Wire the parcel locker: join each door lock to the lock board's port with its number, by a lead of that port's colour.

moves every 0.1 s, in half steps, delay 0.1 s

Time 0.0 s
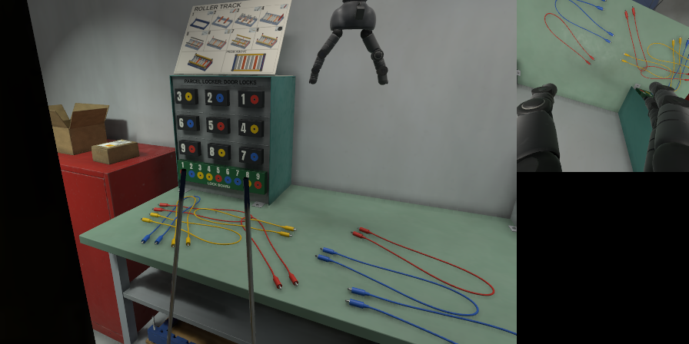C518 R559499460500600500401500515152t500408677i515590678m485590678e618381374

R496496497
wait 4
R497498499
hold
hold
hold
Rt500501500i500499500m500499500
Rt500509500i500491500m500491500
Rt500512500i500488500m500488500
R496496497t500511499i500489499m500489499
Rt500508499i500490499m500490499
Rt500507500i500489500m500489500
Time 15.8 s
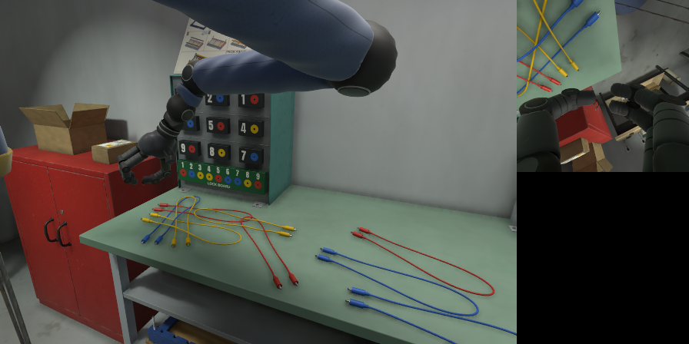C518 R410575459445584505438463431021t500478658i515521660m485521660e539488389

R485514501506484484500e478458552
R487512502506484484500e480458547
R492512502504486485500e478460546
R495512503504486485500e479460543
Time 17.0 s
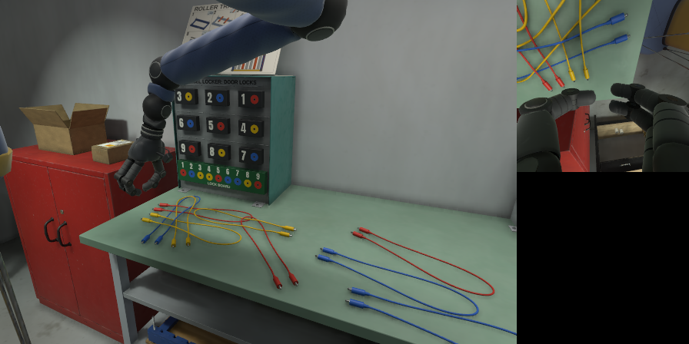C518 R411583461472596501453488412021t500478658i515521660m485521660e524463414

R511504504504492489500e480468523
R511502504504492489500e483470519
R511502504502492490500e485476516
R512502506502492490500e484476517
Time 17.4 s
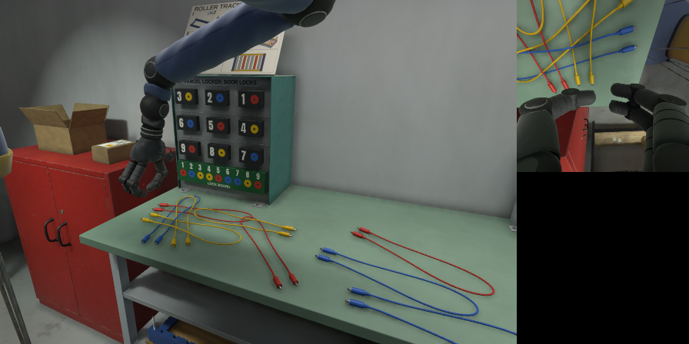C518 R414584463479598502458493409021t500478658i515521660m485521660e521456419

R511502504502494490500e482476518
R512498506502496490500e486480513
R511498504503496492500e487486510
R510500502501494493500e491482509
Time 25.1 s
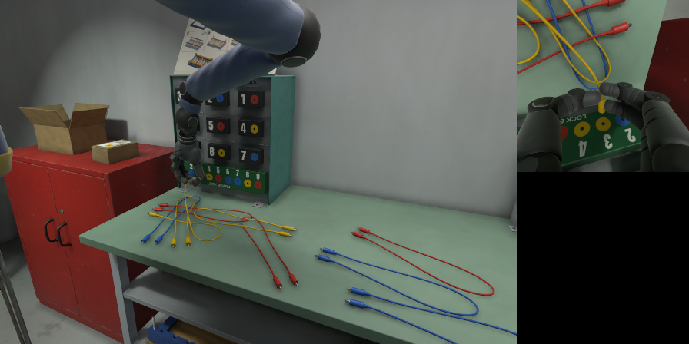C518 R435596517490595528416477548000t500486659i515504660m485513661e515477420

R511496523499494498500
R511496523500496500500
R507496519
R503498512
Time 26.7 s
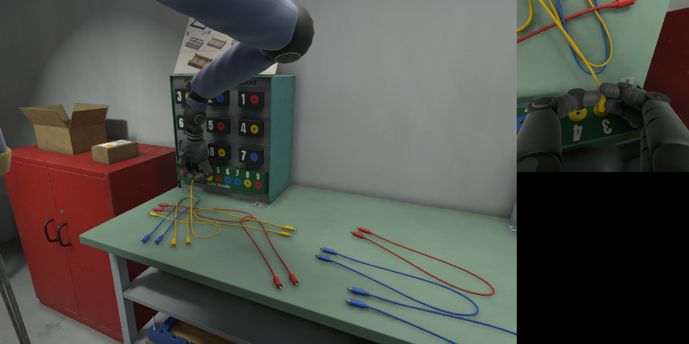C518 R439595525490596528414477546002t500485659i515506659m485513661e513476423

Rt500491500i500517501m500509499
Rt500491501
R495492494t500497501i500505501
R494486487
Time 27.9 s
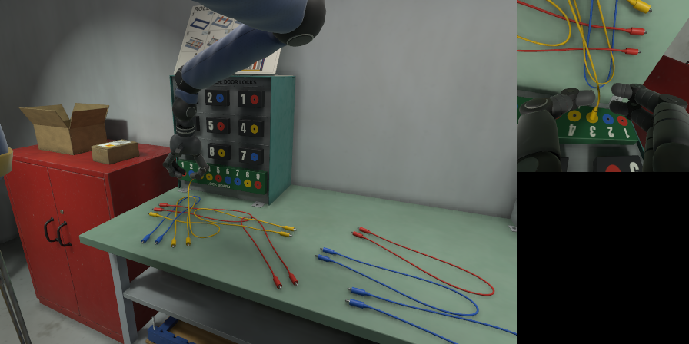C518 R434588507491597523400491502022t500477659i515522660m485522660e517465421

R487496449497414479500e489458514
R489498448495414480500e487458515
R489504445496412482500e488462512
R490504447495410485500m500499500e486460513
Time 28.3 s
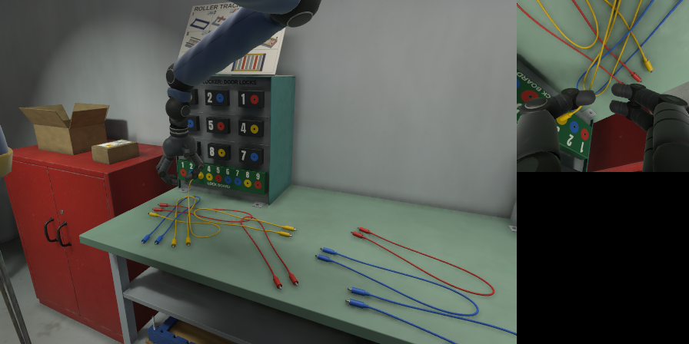C518 R432589496493598516419504442022t500477659i515522660m485522660e515455424

R491506449495412485500
R490508447494412487500
R493508448495412489500
R495510447493410490500e484470512
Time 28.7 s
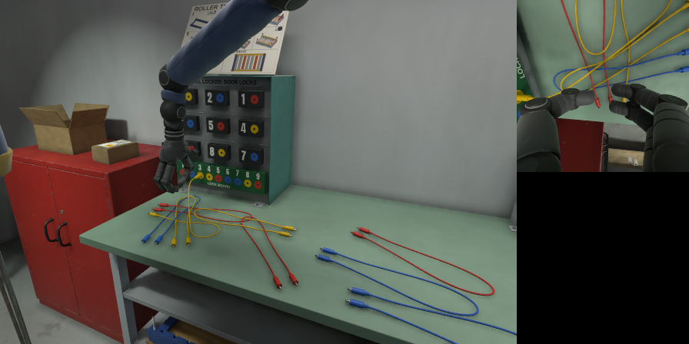C518 R431591485494599509471507405022t500477659i515522660m485521660e512448426

R495512447494408492500e477468517
R495512447493410494500e480470514
R497512451494410496500e492498506
R497520448494410496500e502522499
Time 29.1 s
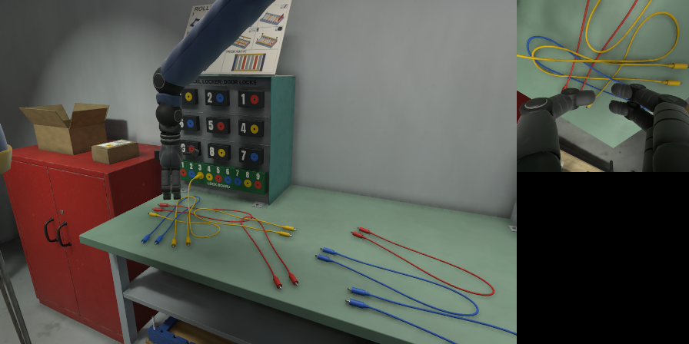C518 R430594474496600501536503407022t500477659i515522660m485521660e508443429

R499518452493412499500e511532495
R497522448491412500500e504532498
R497518453494414501500e503520501
R497526453495420503500e505534497
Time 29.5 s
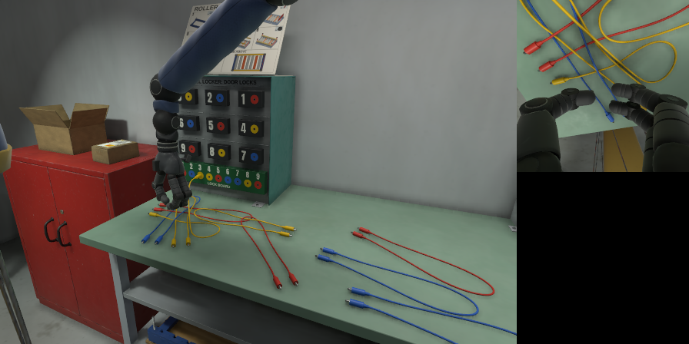C518 R431599463497600494585499447022t500477659i515522660m485521660e509448428

R498522459495434503500
R500526458495450503500
R499520470496470502500e505524496
R498520477496484502500e511538490
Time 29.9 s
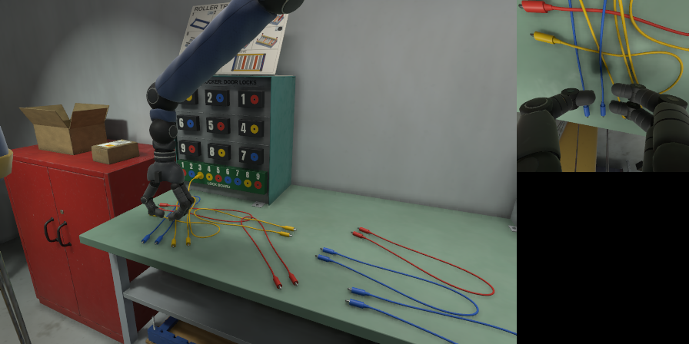C518 R431604455498600490598500483022t500477659i515522660m485521660e510452428

R498514486e515538486
R498508492e515532486
hold
hold
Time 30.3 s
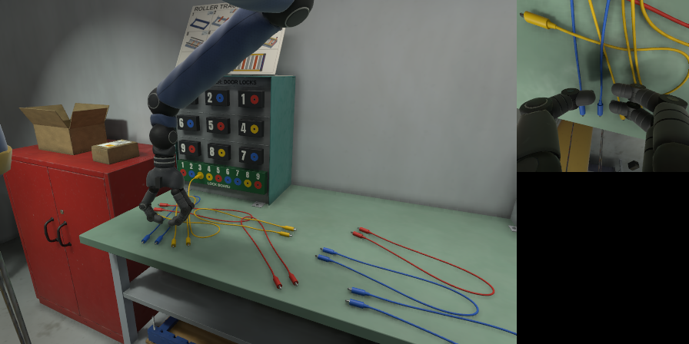C518 R431607453498599489599500485022t500477659i515522660m485521660e512458426

hold
R496498497
hold
hold
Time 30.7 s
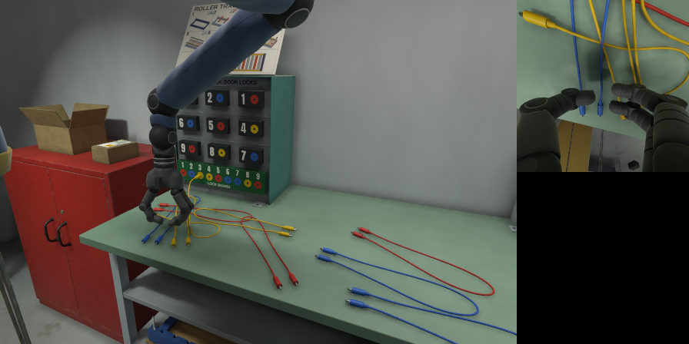C518 R431606453498599489599500485022t500477659i515522660m485521660e512458426

hold
R500498500
hold
R497498499
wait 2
R498502496
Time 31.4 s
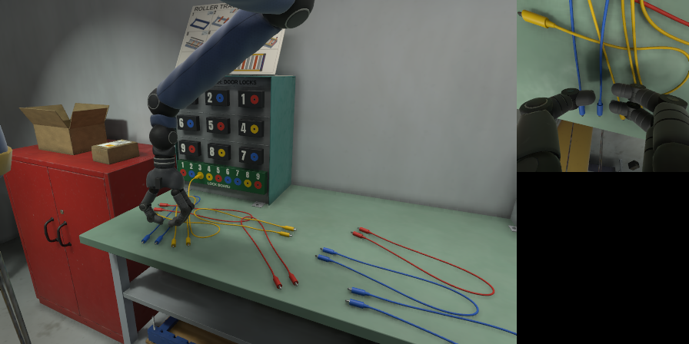C518 R431606453498599489599500485022t500477659i515522660m485521660e512458426

R497504493502498499500
R495510489
R493514486500496500500
R495520485
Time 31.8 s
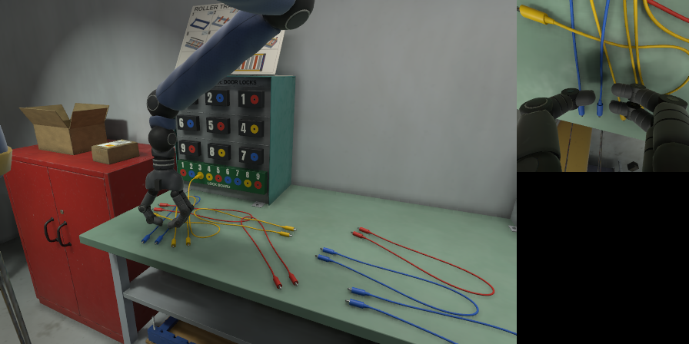C518 R431608452498599490599500486022t500477659i515522660m485521660e512460426

R495522485
R494520483
R495514480t500504500i500496500m500496500
R494506478t500505500i500495500
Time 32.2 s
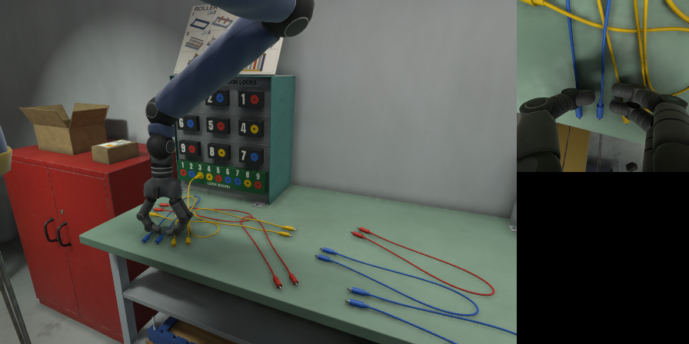C518 R430613448498599490599500487022t500477659i515522660m485521660e512463425

R494504478m500495500
R494504483t500504500i500496501m500495500
R495502489t500503500i500497502
Rt500503500i500497502m500495501
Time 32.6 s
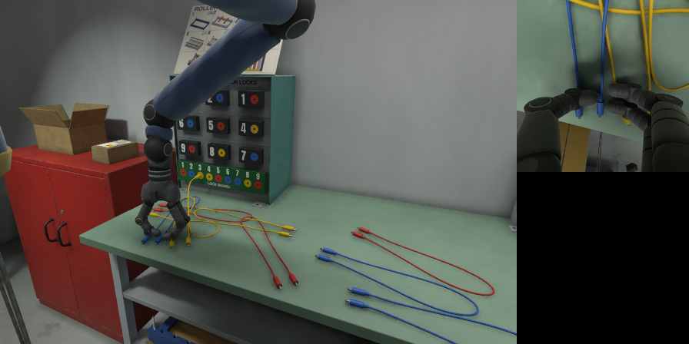C518 R430613445499600490599500487010t500483659i515515658m485515660e513464425

Rt500504500i500497502m500495501
Rt500504500i500502501m500495500
R496502497t500504499m500494499
Rt500502498i500499500m500497498
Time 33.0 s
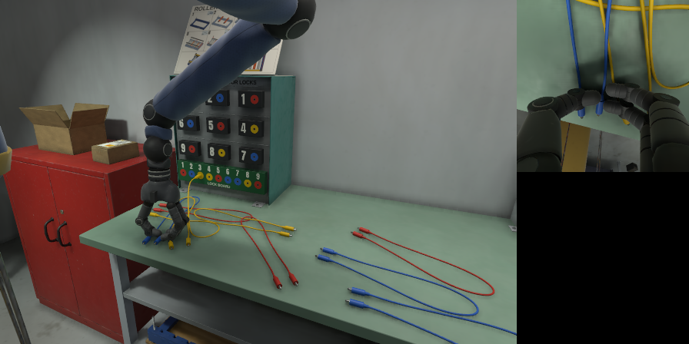C518 R430613445499600490599500487003t500486659i515514659m485510661e513464425

Rt500503497i500497500m500497498
Ri500496500m500497498
Rt500504497
Rm500496498
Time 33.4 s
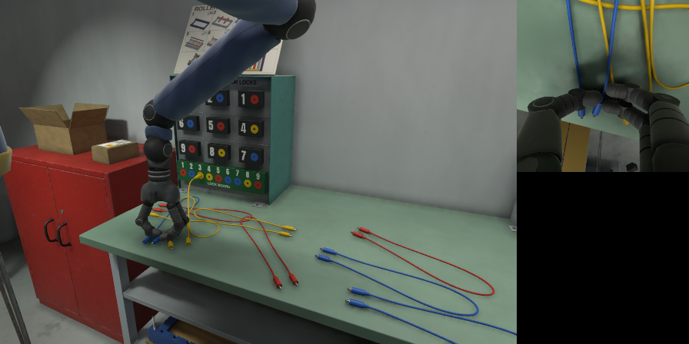C518 R430613445499599490599500487001t500487658i515512658m485509660e513464424

Rt500505497i500497500
Rm500495498
Ri500497500
Rt500506497i500497500
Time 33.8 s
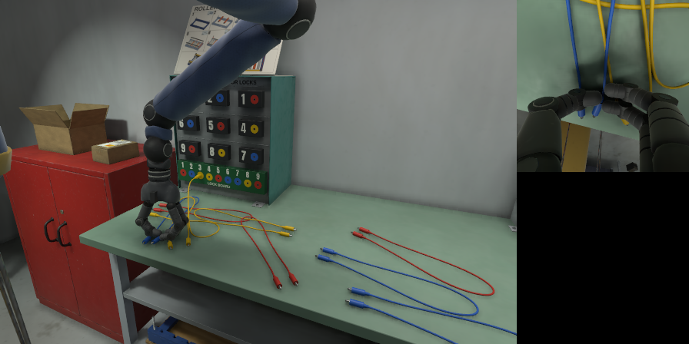C518 R430613445499599490599500487000t500487658i515511658m485509660e513464424

Rt500507496m500494497
Ri500496500m500493497
hold
Rt500508496i500496499
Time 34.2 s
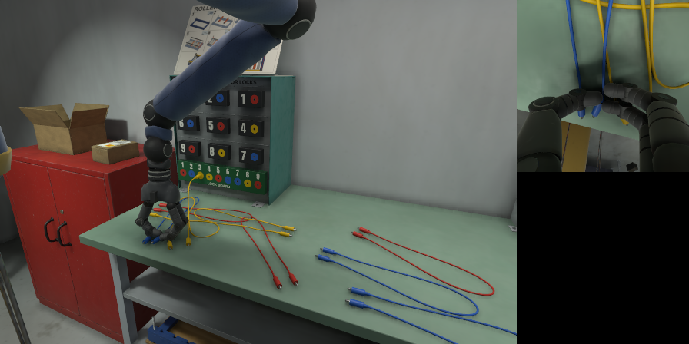C518 R430613445499599490599500487000t500488658i515510658m485509660e513464424

Rt500509495i500495498m500492496
hold
Rt500509494i500495498m500490495
hold
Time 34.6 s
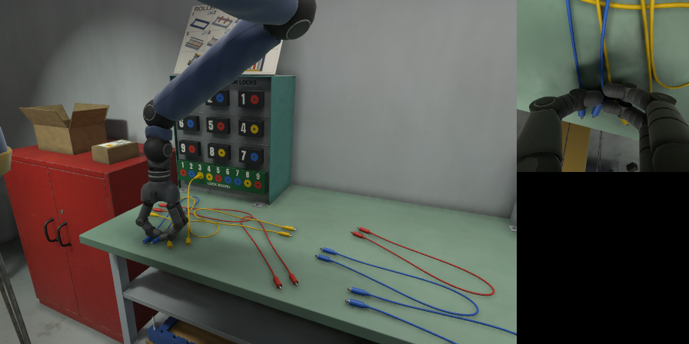C518 R430613445499599490599500487000t500489658i515509657m485509660e513464424

Rt500510494i500494498
hold
hold
Rt500511493i500494498m500489494
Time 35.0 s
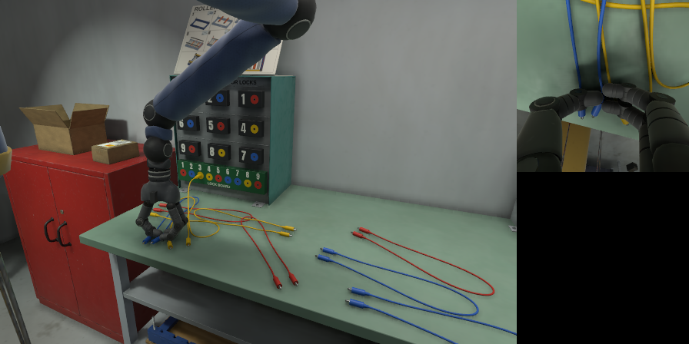C518 R430613445499599490599500487000t500489658i515508657m485509660e513464424

hold
hold
hold
hold
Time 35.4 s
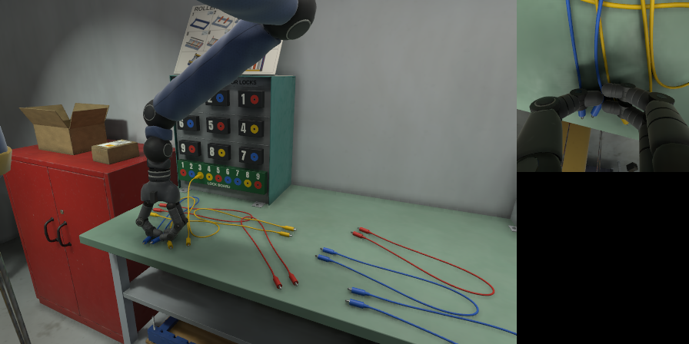C518 R430613445499599490599500487000t500489658i515507657m485509660e513464424

hold
hold
hold
Rt500508495i500496499m500492496
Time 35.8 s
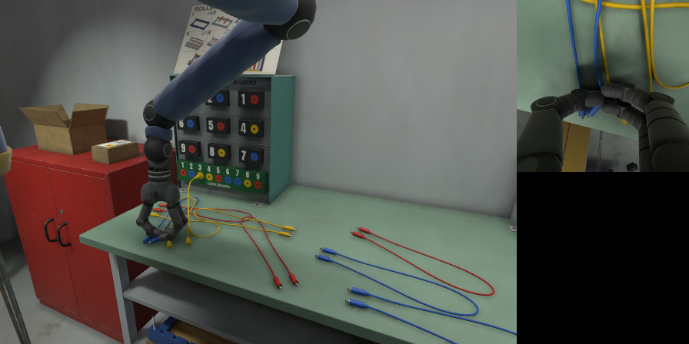C518 R430613445499599490599500487000t500490658i515507657m485508659e513464424

Rt500500497i500502500m500500498
Rt500492501i500510502m500509500
Rt500489501i500512503m500512501
Rt500489503i500513504m500512502
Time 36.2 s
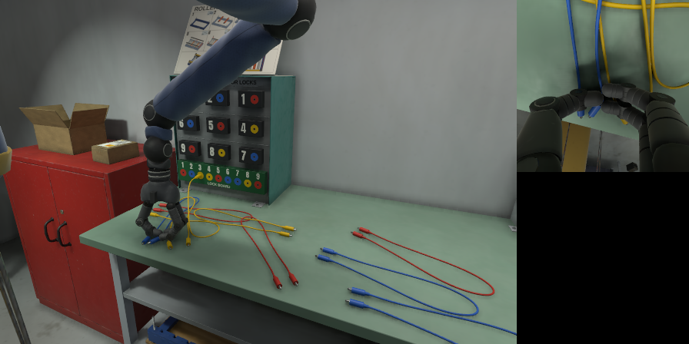C518 R429614445498599490599500487002t500487657i515510657m485511659e513464425

Rt500493501i500512504m500506501
Rt500498500i500511504
hold
Ri500508504
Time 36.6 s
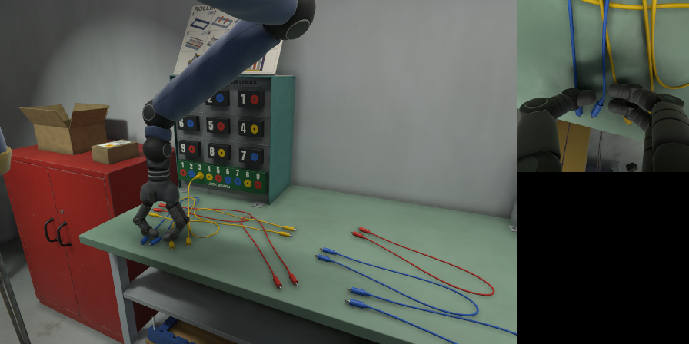C518 R429613445499599490599500487018t500478659i515518658m485520660e513464425

R500500500
R500498500i500507505
R499496498
R499494498
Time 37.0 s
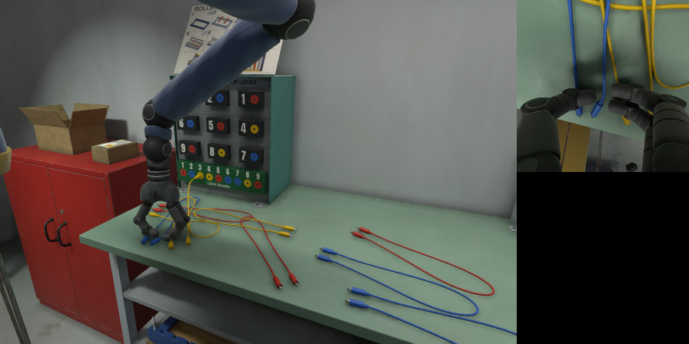C518 R429613445499599490599500488019t500479658i515521660m485520660e513464425

R499494498
R497494495i500503502
R498496492
R497500493i500499500
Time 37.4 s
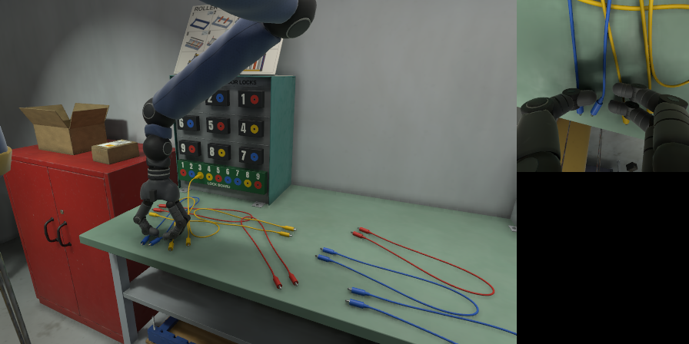C518 R429612444499599490599500487021t500479658i515525663m485520660e513463424

R497504495i500498500
R496506497t500505500i500492498m500495500
R496506497t500504500
Rt500504500i500498498m500495500
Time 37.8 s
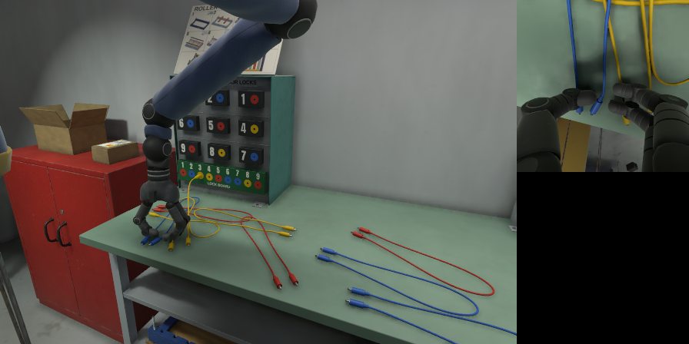C518 R430613444499599490599500487016t500481658i515522661m485518660e513464424

Rt500503500i500500499m500495500
Rm500495500
R497504499t500503500m500495500
Rt500503500i500501501m500495500
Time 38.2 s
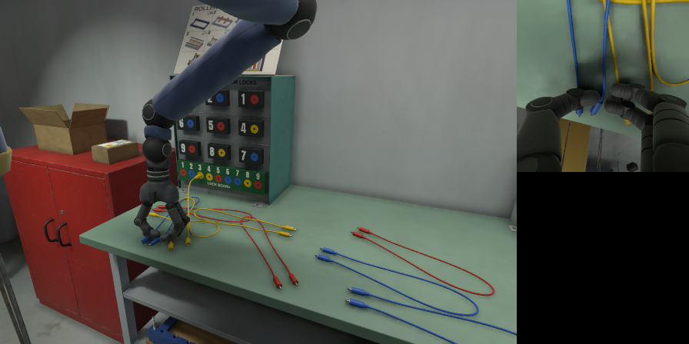C518 R429613443499599490599500487009t500484658i515521659m485512660e513464424

Rt500504500m500495500
Rt500501500m500498500
Rt500503498i500497500m500497498
R497502499t500504497i500495499m500496497
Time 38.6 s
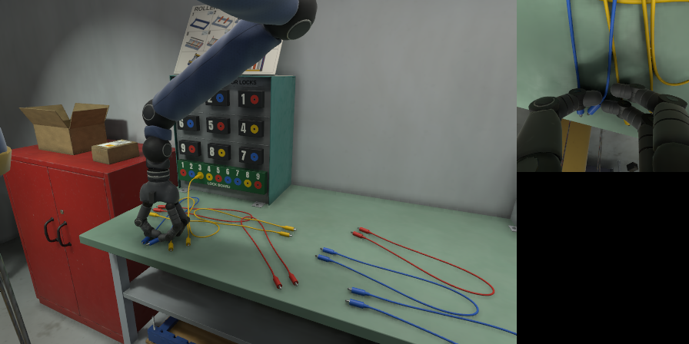C518 R429613443498599490599500487004t500487658i515521659m485507660e513464424

Rt500502499i500497500m500498499
hold
hold
hold
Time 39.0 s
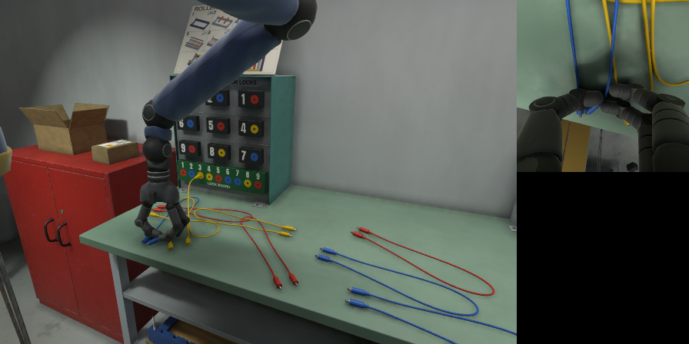C518 R430613443499599490599500487002t500488658i515518658m485507659e513464424

R497494499
R497488499
R497480499m500498499
R497474499i500499500
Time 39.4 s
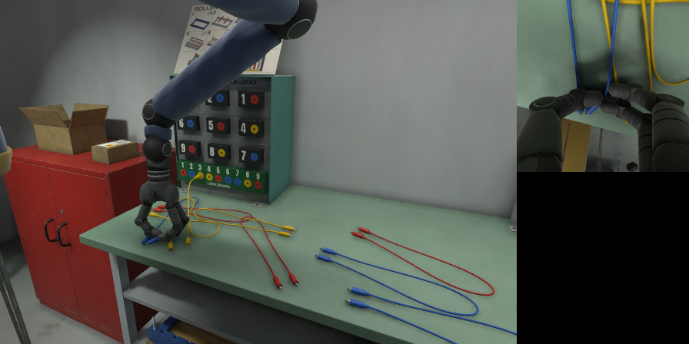C518 R430612443498599490599500487001t500488658i515518659m485507659e514463424

R497470499
R497470499t500502499
R497480499t500503499i500499500m500497499
hold
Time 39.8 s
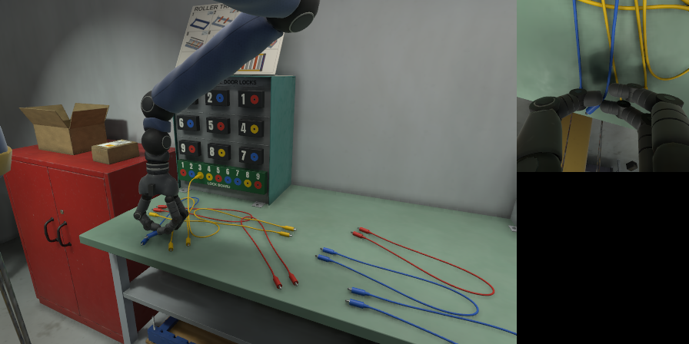C518 R429606443498599490599500487001t500488658i515517659m485507659e515459424

Rt500504498i500498499m500496498
Rm500495498
Ri500498500
Rt500502499i500500501m500497499
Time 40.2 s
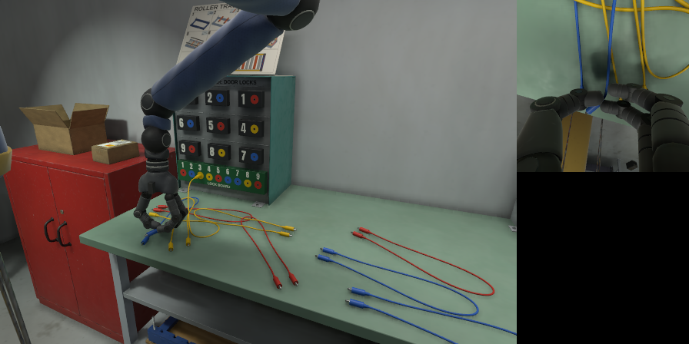C518 R429606443498599490599500487000t500489658i515516658m485506660e514459424

hold
Rm500497499
hold
hold
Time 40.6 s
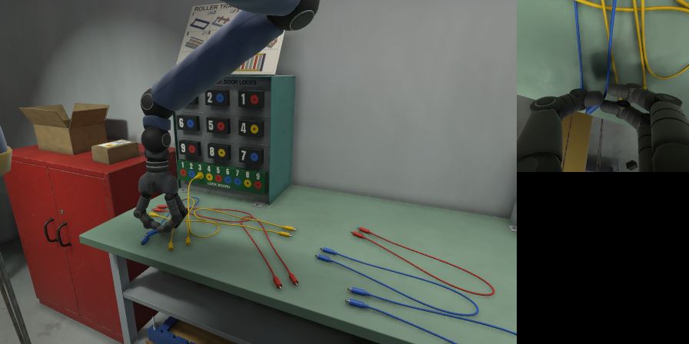C518 R429606443498599490599500487000t500489658i515516659m485506660e514459424

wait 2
R491496504
R480494509
R464494517e469500524
R449496524e457504531
R439498531e447506538
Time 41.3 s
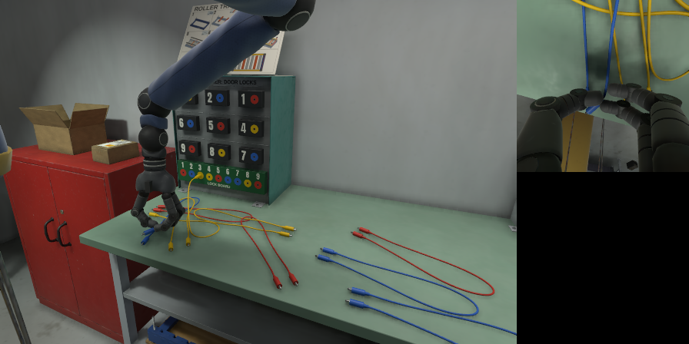C518 R424606446498599490599500487000t500489658i515516659m485506660e508459428

R438502532e446512537
R439506531e452520529
R443512529e451522528
R455522521i500499500e458526522
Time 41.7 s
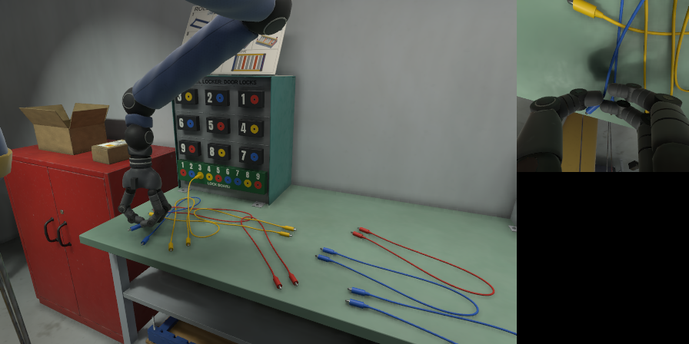C518 R412607453498599489599500487000t500489658i515516659m485506660e497462435

R465526515
R479520508
R492514502
Rt500499499i500501500m500501499
